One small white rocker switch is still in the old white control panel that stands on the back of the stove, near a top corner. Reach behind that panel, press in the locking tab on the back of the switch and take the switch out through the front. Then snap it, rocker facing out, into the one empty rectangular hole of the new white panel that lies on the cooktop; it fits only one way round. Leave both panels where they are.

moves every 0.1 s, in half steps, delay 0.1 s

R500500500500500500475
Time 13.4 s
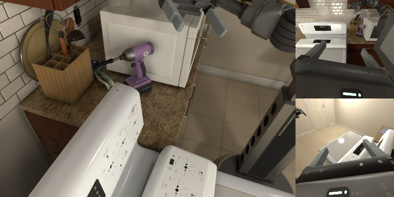C543 R531549356534528410413472458110e544558469 L661565303406518527531523592110e773594278

R498500504504508496500
R495498510509518489500
R492498518515532481500
R492498527518544472500
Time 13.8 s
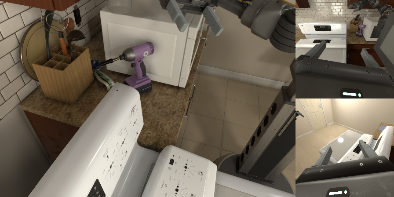C543 R530549357529530409410478464085e546558470 L661565303406518527531523592110e773594278

R492502529518552467500
R492504529515554464500
R490508528513554464500
R489510526511552462500
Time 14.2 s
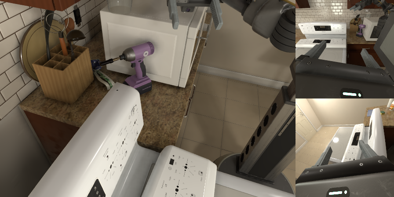C543 R528550362505537407400501495085e554555476 L661565303406518527531523592110e773594278

R488510525508552462500
R488510522507552461500e529474514
R485512519507552461500e510480502
R482516516507552461500e500476494
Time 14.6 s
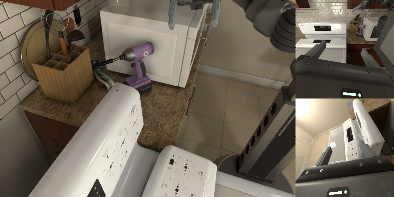C543 R526552367484544412408526530085e561551481 L661565303406518527531523592110e773594278

R480520513506552459500e499466490
R478522512504554461500e489466483
R477524510504554461500e487458480
R474526508504554461500
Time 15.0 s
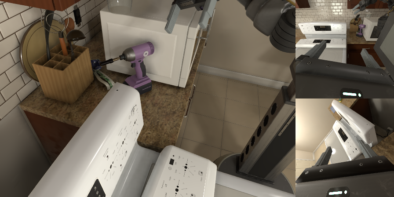C543 R522556370467553422434546559085e561546479 L661565303406518527531523592110e773594278

R473532506503554462500
R473534506503554462500
R474538508501556463500
R471540510500556465500
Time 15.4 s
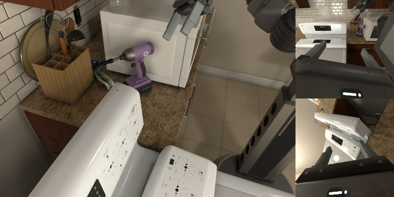C543 R517562371457565437472556578085e559535474 L661565303406518527531523592110e773594278

R474544513500556467500
R475544517500558467500
R478544520501560469500
R479544525500560470500
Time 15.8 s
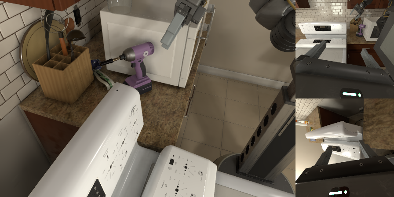C543 R512570374452575455516558580085e556524466 L661565303406518527531523592110e773594278

R482544528500560473500
R483544532501560475500
R486540535502562476500
R486538538501562477500e495458450
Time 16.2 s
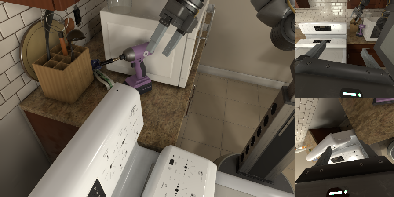C543 R508579379452584475555551566085e554516458 L661565303406518527531523592110e773594278

R489534541502564479500e498458450
R488530543502562482500
R490526545503564483500
R490524548505564485500
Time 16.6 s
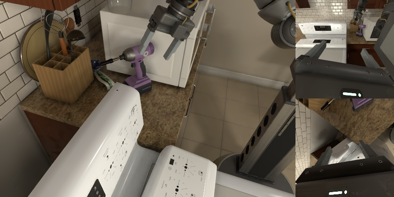C543 R506585387458591495584541536085e552509448 L661565303406518527531523592110e773594278

R490522551506564486500e489478453
R487520550506564486500e499468449
R485518552506564489500e496474449
R484516553506564489500
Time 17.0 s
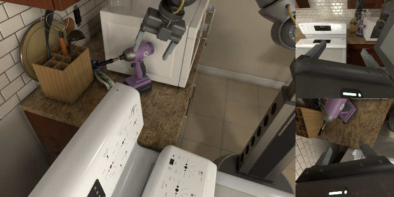C543 R504589397469594514595531498085e551505440 L661565303406518527531523592110e773594278

R480520554506564492500
R474522557506566492500e474504464
R471526563506566492500e480498455
R468524565505566493500e479500457
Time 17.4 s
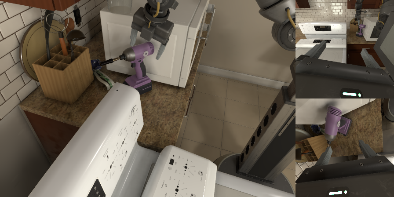C543 R499593407485595528587526459085e547504433 L661565303406518527531523592110e773594278

R471524565506562495500e474514469
R472526561504554496500e474516472
R478528556504544496500e477518478
R483528549504534499500e479518486
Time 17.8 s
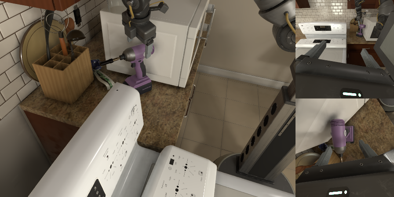C543 R494598420501594534566525429085e542506425 L661565303406518527531523592110e773594278

R490520531503522500500
R498510515
hold
hold
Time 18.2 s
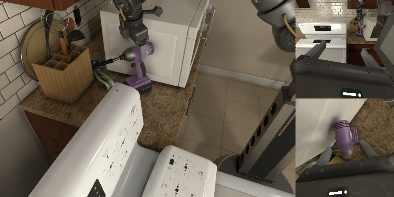C543 R492602425506594535556526421085e539509424 L661565303406518527531523592110e773594278

R500500500
R499506501500500500487
R500522508
R504538516
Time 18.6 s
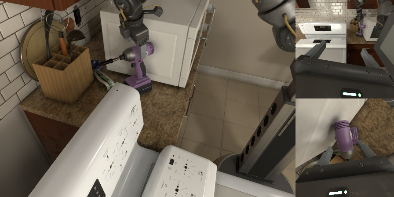C543 R492602425506594535556526421073e539509424 L661565303406518527531523592110e773594278

R505540514
R504532513
R501520507
R501512504
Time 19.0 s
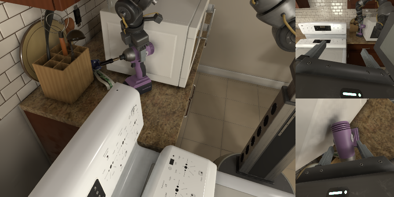C543 R493609428506594535556526421072e537512427 L661565303406518527531523592110e773594278

hold
hold
R500498500500500500460
R500498500500500500460
R500500500500500500460
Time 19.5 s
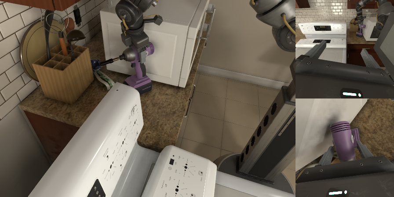C543 R493610428506594535556526421072e537513428 L661565303406518527531523592110e773594278

R500500500500500500460
R500500500500500500460
R499500501500500500490
R499500501500500500490
R499500501500500500490
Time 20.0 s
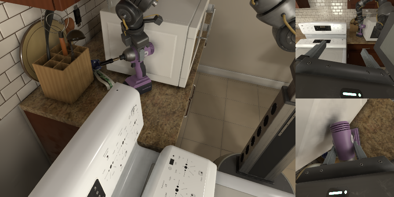C543 R493610428506593535556526421051e537513428 L661565303406518527531523592110e773594278

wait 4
R497476491
R492454480
R476440448500494500500
R463444419501488501500
R448452406501476501500
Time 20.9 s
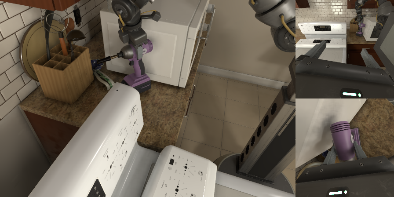C543 R490605425507594535557525422051e537511424 L660565303406518527531523592110e772594278

R437466411501466501500
R433480428503460500500
R443488444503458500500
R456488456503458500500
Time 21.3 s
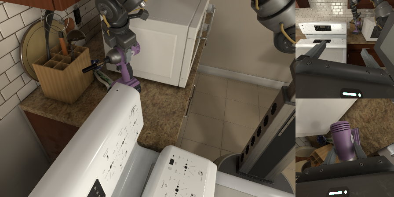C543 R479600407500593536571525435051e534511406 L661565302406518527531523592110e773594278

R469484461501458501500e503496462
R477482464501458501500e504492469
R480482467503458500500e508490476
R481484468504460502500e508490479
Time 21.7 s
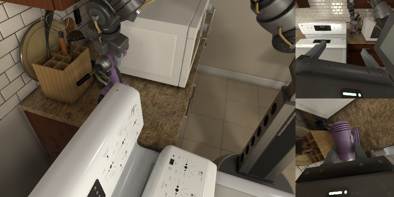C543 R471600400490593536587526457051e533512399 L660565303406518527531523592110e772594278

R481486471504460502500e508490485
R481486471503460503500e510486488
R483484470503458503500e509486489
R484484468504460504500e509490489
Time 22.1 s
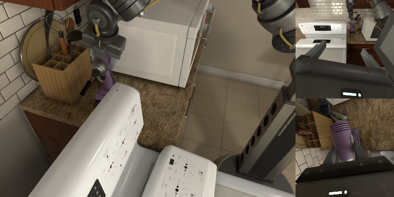C543 R466599394480592534595527483051e534510396 L660565303406518527531523592110e773594278

R481482465504460504500e508492488
R482484463504460504500e506492486
R480484461504458504500e506490486
R482484463506460503500e505494487
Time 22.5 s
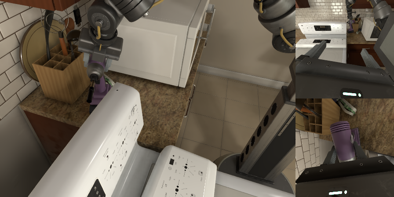C543 R462598387469591529595529510051e536509395 L661565303406518527531523592110e772594278

R482482463504460502500e505496490
R483482461503460503500e505494493
R485484460501458504500e504494496
R486486458501458504500e503494497
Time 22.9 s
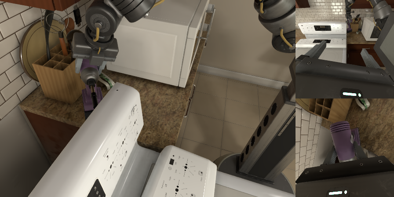C543 R457597380461590521589530536051e536508393 L660565303406518527531523592110e772594278

R487488457501458501500
R488488454501460501500
R489490453501460501500
R488488451501460501500
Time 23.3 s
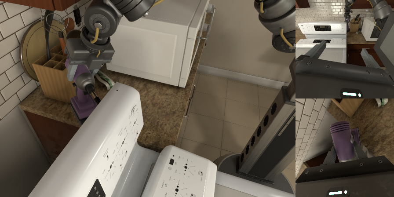C543 R453597372457590510575530559051e536508393 L660565303406518527531523592110e773594278

R486488450501458499500
R489490450504460496500
R490490452509460497500
R493490452514462498500
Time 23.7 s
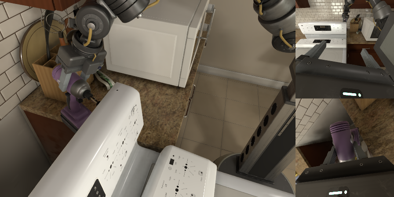C543 R450597362458591499557527577051e534511391 L660565303406518527531523592110e773594278

R496488452517464498500
R499488452520466495500
R502490455521466497500
R504490458524468497500
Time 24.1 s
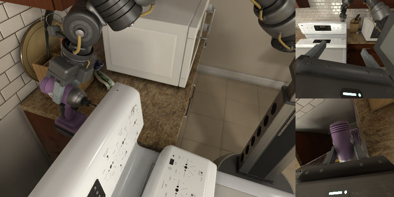C543 R448598353462592499537516592051e534515381 L660565303406518527531523592110e773594278

R507490458524470497500
R510488461523472495500
R511488465521474497500
R510488472517480498500
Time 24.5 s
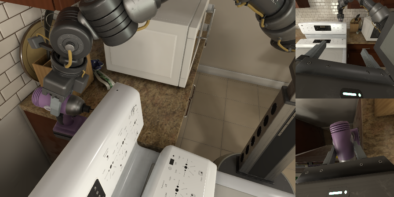C543 R448598345465594506517500599051e535519368 L660565303406518527531523592110e773594278

R509488481513486499500
R507488490507492502500
hold
R506488503504500502500
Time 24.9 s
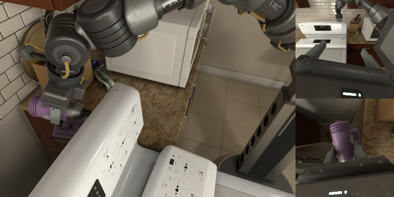C543 R449598340466594509506493600051e536522362 L660565302406518527531523592110e773594278

hold
hold
R504486502503500503500
hold
